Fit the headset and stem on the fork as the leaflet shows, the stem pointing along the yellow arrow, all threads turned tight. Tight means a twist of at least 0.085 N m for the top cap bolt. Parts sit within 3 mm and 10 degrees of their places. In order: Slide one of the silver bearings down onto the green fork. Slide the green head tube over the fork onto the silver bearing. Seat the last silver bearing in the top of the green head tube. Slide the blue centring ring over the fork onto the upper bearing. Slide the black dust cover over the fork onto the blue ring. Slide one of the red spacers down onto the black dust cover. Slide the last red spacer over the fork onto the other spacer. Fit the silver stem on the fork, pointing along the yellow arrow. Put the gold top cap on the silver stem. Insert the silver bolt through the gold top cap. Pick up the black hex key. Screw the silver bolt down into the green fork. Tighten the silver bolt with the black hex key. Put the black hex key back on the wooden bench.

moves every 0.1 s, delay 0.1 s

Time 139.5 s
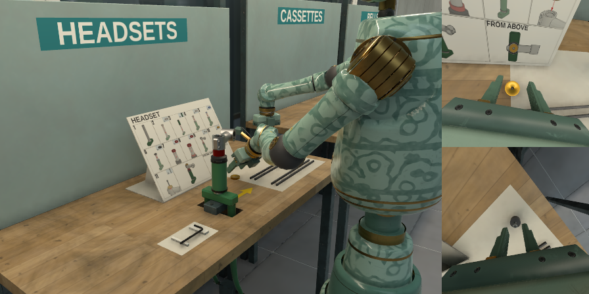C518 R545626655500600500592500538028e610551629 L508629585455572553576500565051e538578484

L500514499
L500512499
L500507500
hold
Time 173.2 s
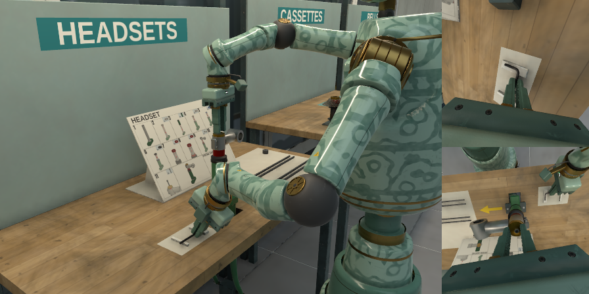C518 R494575525500600500470500405021e545510575 L479635481460586531569550448004e535573402

R500499500500445501500
R500499500500445501500
R501500500500446501500
R501500500500445501500
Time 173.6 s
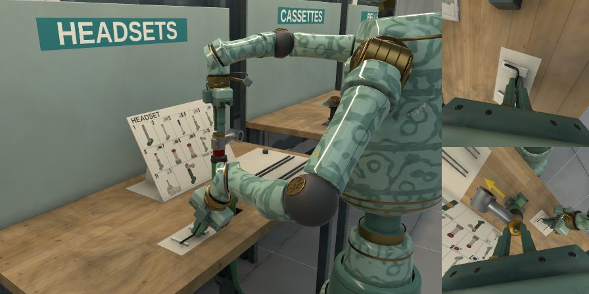C518 R494575525500600500559500420021e545518577 L479635481460586531569550448004e535573402

R500500500500446501500
R500500500501445501500
R500500499501445501500
R500499499500446501500
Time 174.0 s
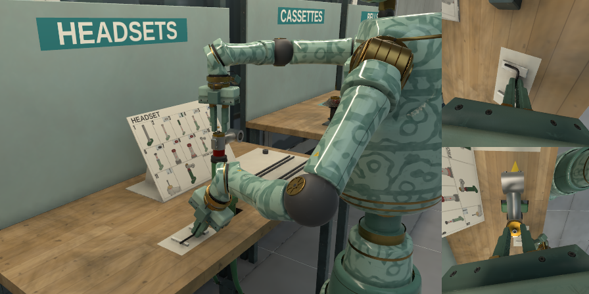C518 R494575525500600500598500480021e545524576 L479635481460586531569550448004e535573402

R500499500500446500500
R500500501501445501500
R500500500500445501500
R500500500500445501500
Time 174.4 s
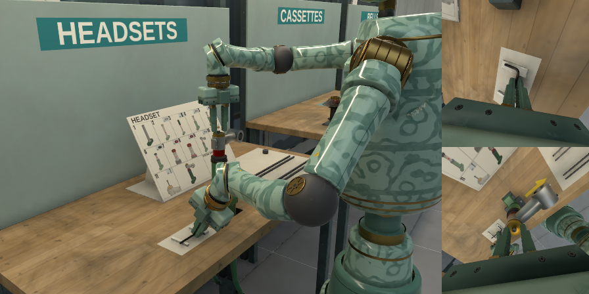C518 R494575525500600500580500559021e545531575 L479635481460586531569550448004e535573402

R500500500500446501500
R501500500500446501500
R500500500501446501500
R500500500501446501500
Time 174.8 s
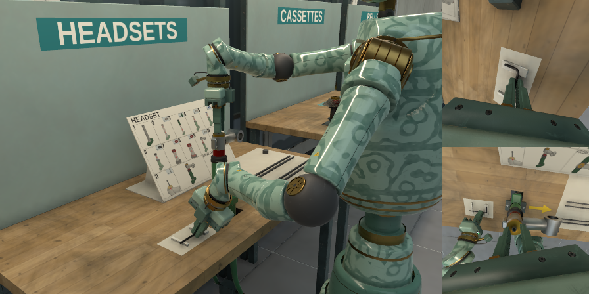C518 R494575525500600500510500600021e546536573 L479635481460586531569550448004e535573402

R500501500500446501500
R500501500500445501500
R500501500500449501500e501508496
R500501500500469501500
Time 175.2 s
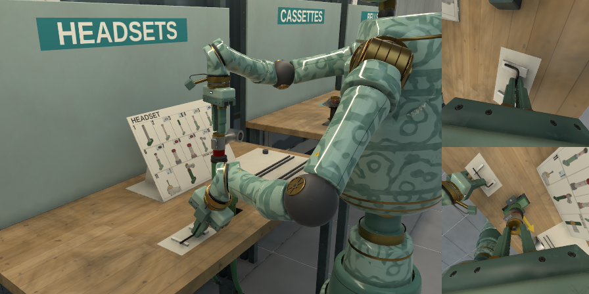C518 R494576525500600500433500574021e546541571 L479635481460586531569550448004e535573402

R500500501500489500500
hold
R501500500
hold
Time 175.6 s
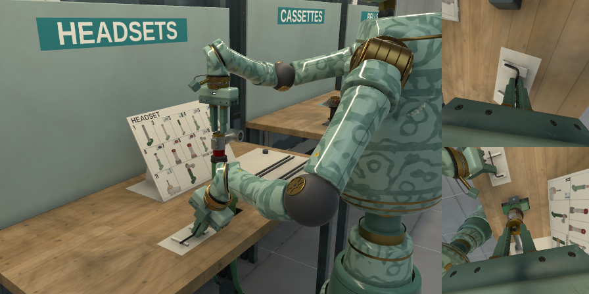C518 R494576525500600500421500561021e546541571 L479635481460586531569550448004e535573402

R500500500
hold
R500499499500500500479
hold
hold
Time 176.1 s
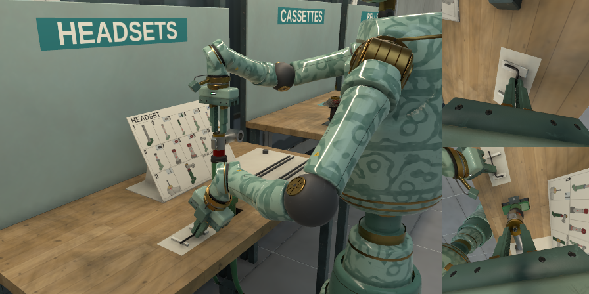C518 R494576525500600500421500561008e546541571 L479635481460586531569550448004e535573402

hold
R501500499500504500500
R501500499500523500500
R501500499500543499500
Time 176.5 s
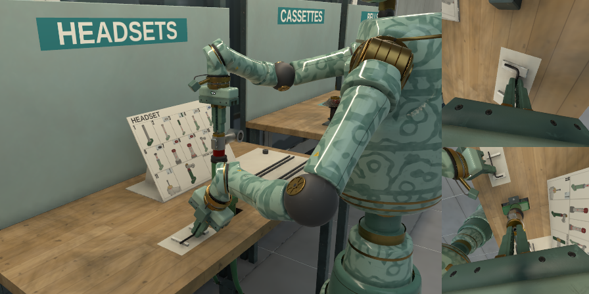C518 R494576525500600500425500567008e546540571 L479635481460586531569550448004e535573402

R501500499500553499500
R501501500500555499500
R501501500499555499500
R501501500499555499500
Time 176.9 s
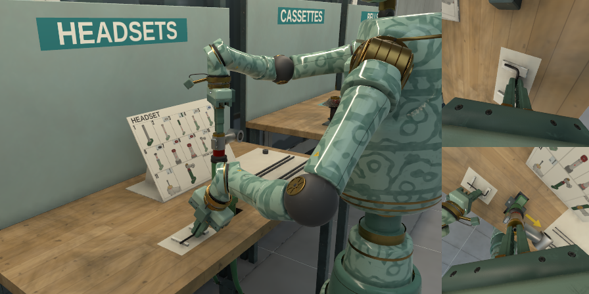C518 R494576525500600500496500600008e545534574 L479635481460586531569551448004e535573402

R501501500500554499500
R501501501500555498500
R501501501500554498500
R502501501500554499500
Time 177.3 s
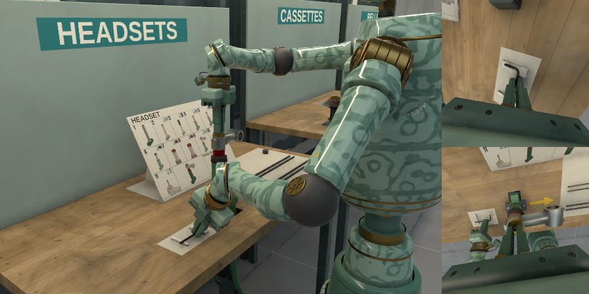C518 R494576524500600500578501563008e545527576 L479635481460586531569551448004e535573402

R502501501500555499500
R502502502500555498500
R503502502500555498500
R503502502500555498500
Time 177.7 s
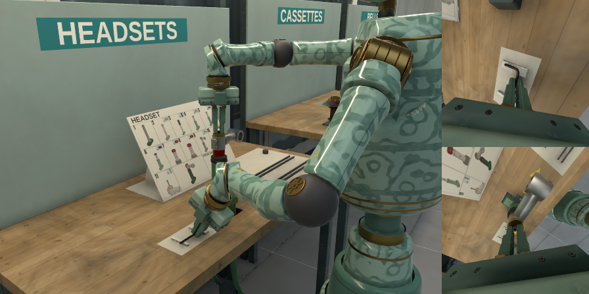C518 R493576524499600500600501494008e545521576 L479635481460586531569551448004e535573402

R504502502500555498500
R504502501500554498500
R505502501500555497500
R505503501500554497500
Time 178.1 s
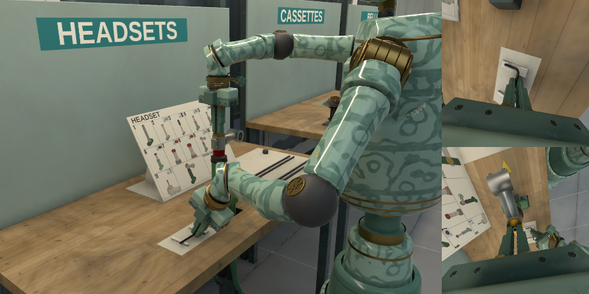C518 R493575524498600500554501416008e545514576 L479635481460586531569550448004e535573402

R506503501500555497500
R506503500500554498500
R506503500500554498500
R506503500499555497500
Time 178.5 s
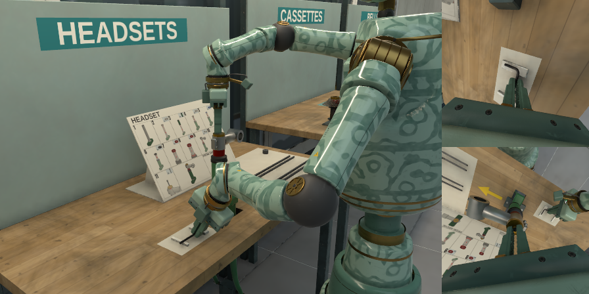C518 R493575525498600500484500401008e546507574 L479635481460586531569550448004e535573402

R506503499499555497500
R506503499500554497500
R506503499500554498500
R506502499500550498513
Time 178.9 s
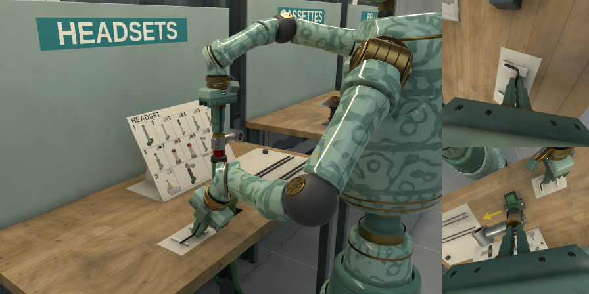C518 R493575525499600500416499446008e547500571 L479635481460586531569550448004e535573402

R505502498500531498500
R503501499500511499500
hold
R500500501500496500500
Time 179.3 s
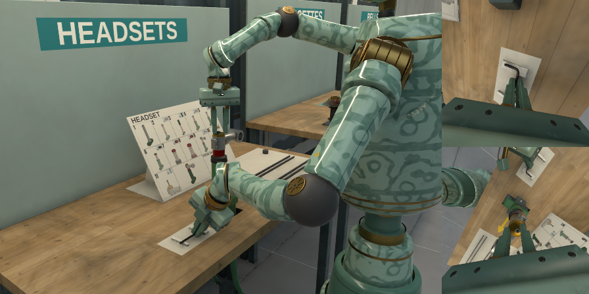C518 R494576525500600500402500482021e547498569 L479635481460586531569551448004e535573402

R500498500500476500500e499504502
R500497500500455500500
R500498500500447501500
R500499500500445501500
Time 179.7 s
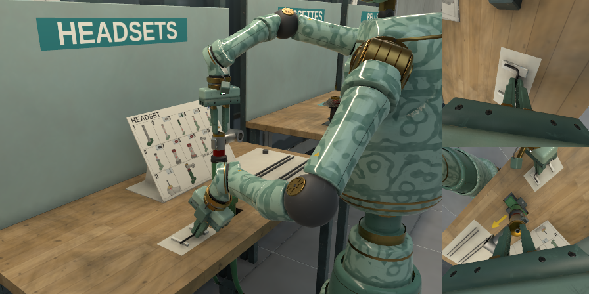C518 R494575525500600500419500441021e546502572 L479635481460586531569551448004e535573402

R500499500500445500500
R500499500500445500500
R500500500500446501500
R500500500500446501500e499514504
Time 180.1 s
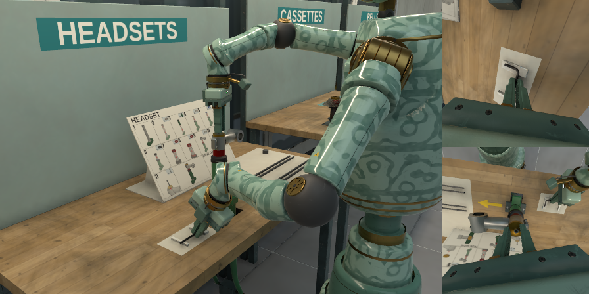C518 R494575525500600500491500400021e545510575 L479635481460586531569550448004e535573402

R500500500500445501500
R500500500500445501500
R500500500500446501500
R500500500500446501500
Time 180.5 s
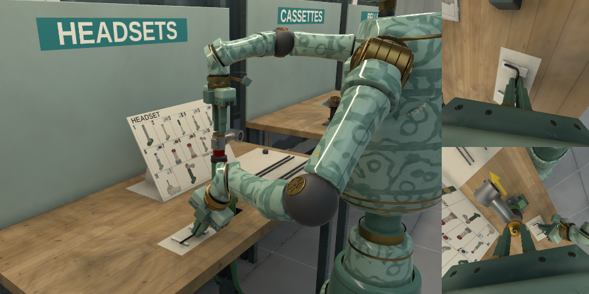C518 R494575525500600500568500426021e545517576 L479635481460586531569550448004e535573402

R500500500500446501500
R500500500501445501500
R500500500501446501500
R500500500500446501500
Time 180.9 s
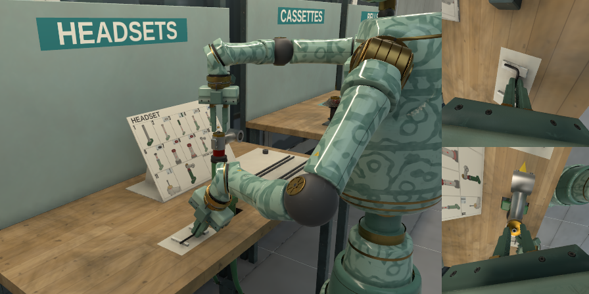C518 R494575525500600500600500501021e545524576 L479635481460586531569550448004e535573402

R501500500500445500500
R501500500501445501500
R500499500500446501500
R500499500500446501500
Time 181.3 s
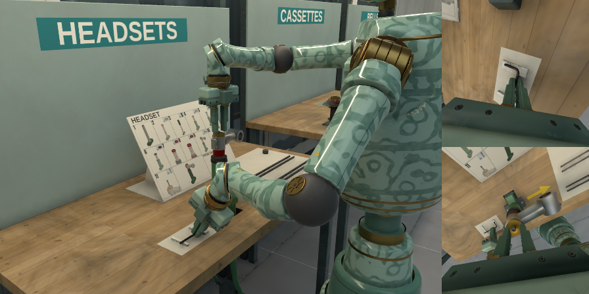C518 R494575525500600500566500575021e545530575 L479635481460586531569550448004e535573402

R500500500500445501500
R500500500500445501500
R500501500501445501500
R500501500501445501500
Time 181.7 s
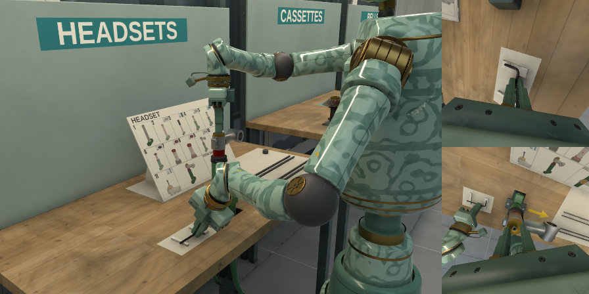C518 R494575525500600500489500599021e546536573 L479635481460586531569550448004e535573402

R500501500500445501500
R500502500500449501500
R500501500500469501500
R500500500500489500500
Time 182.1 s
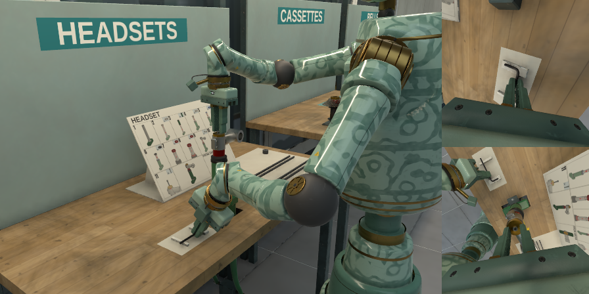C518 R494576525500600500423500564021e546541571 L479635481460586531569550448004e535573402

hold
hold
R500500500500501500479
hold
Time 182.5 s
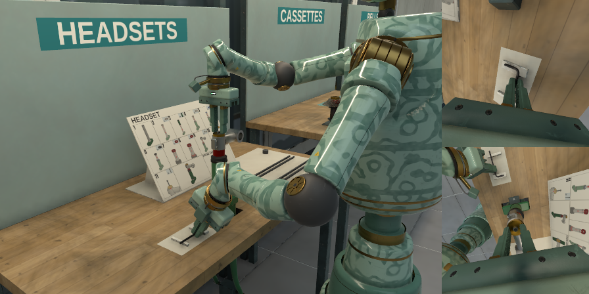C518 R494576525500600500420500561009e546541571 L479635481460586531569550448004e535573402

hold
hold
R501500499500504500500
R501500499500523500500
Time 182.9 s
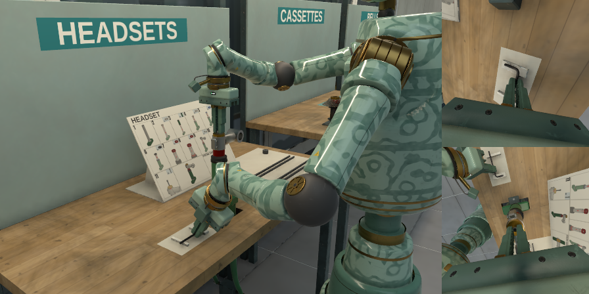C518 R494576525500600500422500563008e546541571 L479635481460586531569550448004e535573402

R501500499500544500500
R501500499500553499500e499489506
R501500500500554499500
R501500500499554499500
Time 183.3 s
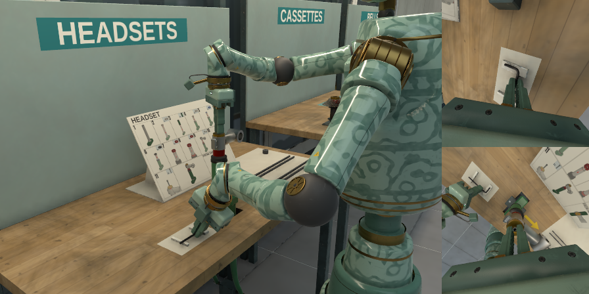C518 R494576525500600500495500600008e545536574 L479635481460586531569551448004e535573402

R501500500499555499500
R501500501500555499500
R501500501500554499500
R501501501500554498500
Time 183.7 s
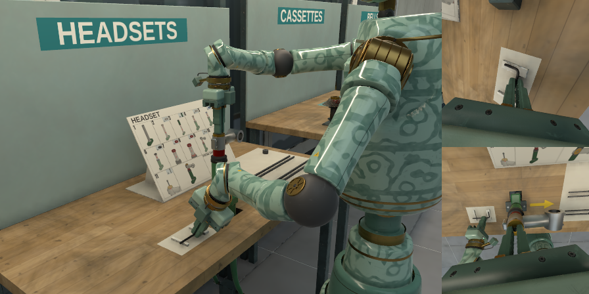C518 R494576524499600500563501577008e545530576 L479635481460586531569551448004e535573402

R501501501500555498500
R502501502500554498500
R502501502500554498500
R503501502501555498500
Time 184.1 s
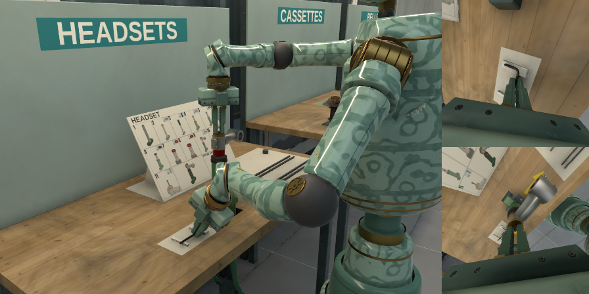C518 R493576524499600499600501505008e545523576 L479635481460586531569551448004e535573402

R503501502501555498500
R504501502500555498500
R505501502500555498500
R505502501500555497500
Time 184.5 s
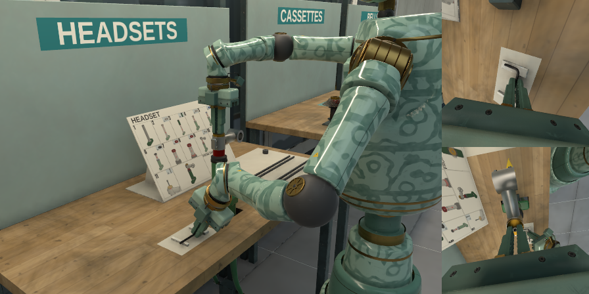C518 R493576524498600499570501429008e545516576 L479635481460586531569550448004e535573402

R505502501500554497500
R506502501500555497500
R506502500500554497500
R506502500500554497500
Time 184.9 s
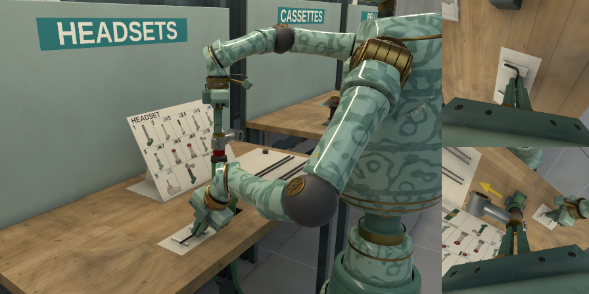C518 R493576525498600500494500400008e545509574 L479635481460586531569550448004e535573402

R506502500500554497500
R506502499500554498500
R506502499500555498500
R506502499499554498500
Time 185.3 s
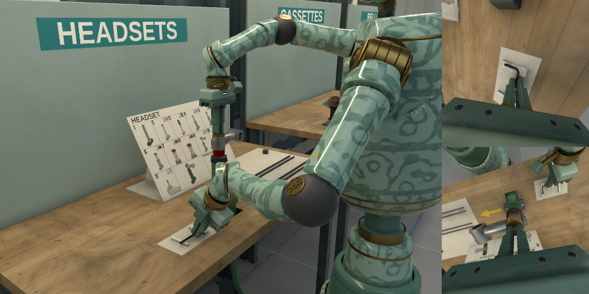C518 R493576525498600500421499438008e546503572 L479635481460586531569550448004e535573402

R506501498499550498513
R506501498500531498500
R505501498500510498500
R505501498500501498500
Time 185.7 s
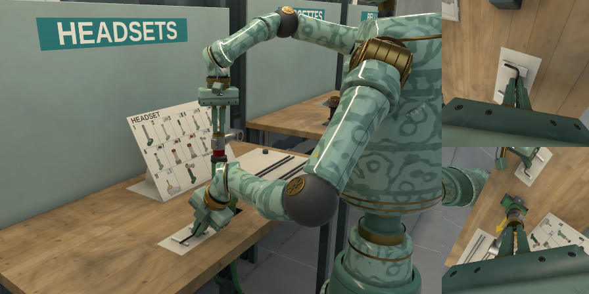C518 R493576525499600500402499483020e547499570 L479635481460586531569550448004e535573402

hold
hold
R500500500500496499500
R500498500500476500500
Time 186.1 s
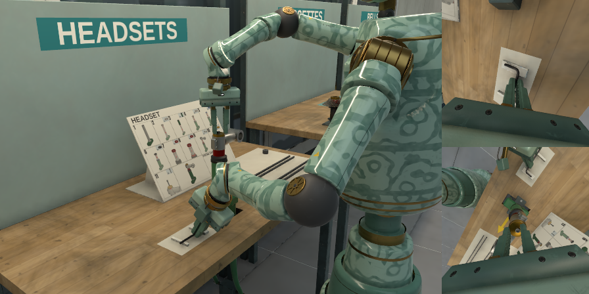C518 R494576525500600500402500480021e547499569 L479635481460586531569550448004e535573402

R500497500500455501500
R500498500500447501500
R500499500500446500500
R500500500500446500500e499514506
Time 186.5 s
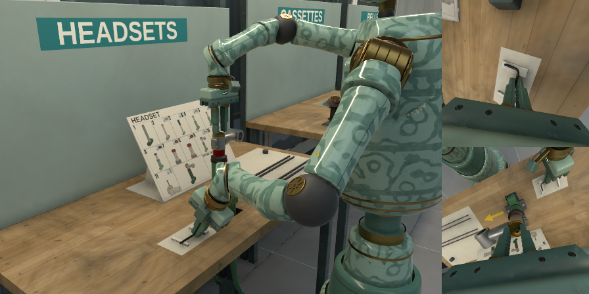C518 R494575525500600500442500419021e546506573 L479635481460586531569550448004e535573402

R500500500500445501500
R500500500500445501500
R500500500500445500500
R500500500500446500500
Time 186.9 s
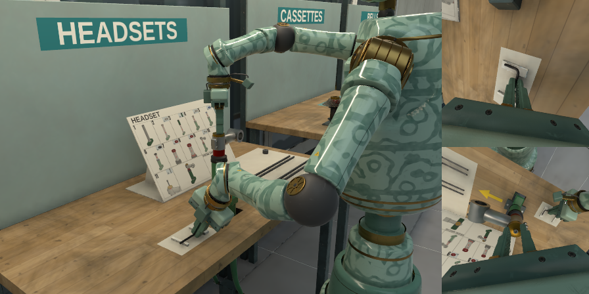C518 R494575525500600500521500402021e545512575 L479635481460586531569550448004e535573402

R500500500500445501500
R500499500500445501500
R500499500500445501500
R500500500500446501500
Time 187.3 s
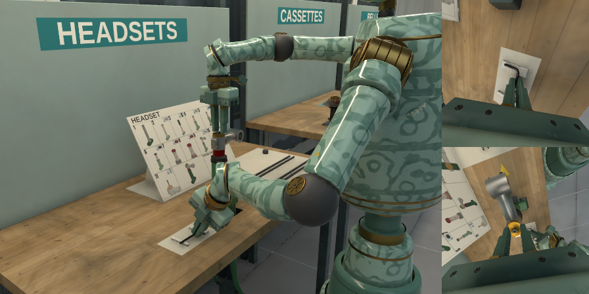C518 R494575525500600500587500451021e545520576 L479635481460586531569550448004e535573402

R500500500500446501500
R500500500500445501500
R500500500500446501500
R500500500501446501500
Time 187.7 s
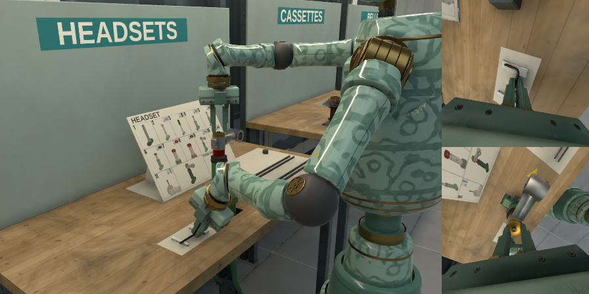C518 R494576525500600499595500532021e545526576 L479635481460586531569550448004e535573402

R500500500501446501500
R501500500500446501500
R500500500500445501500
R500500500500445501500
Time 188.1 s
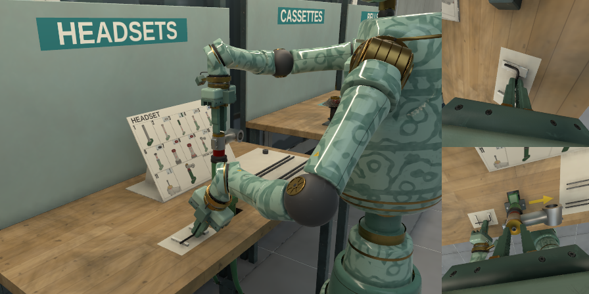C518 R494576525500600500540500592021e545533575 L479635481460586531569550448004e535573402

R500500499500445501500
R500500500501446501500
R500501500501446501500
R500502500500445501500
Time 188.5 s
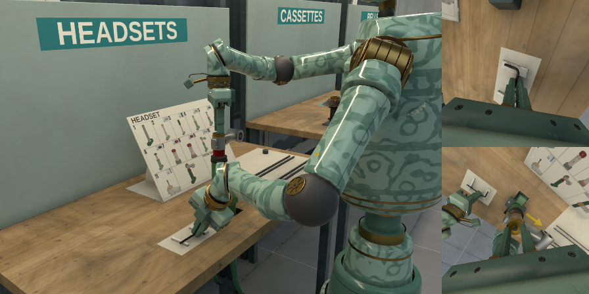C518 R494576525500600500459500591021e546538572 L479635481460586531569550448004e535573402

R500502500500449501500
R500501500500469501500
R500500500500489500500
hold
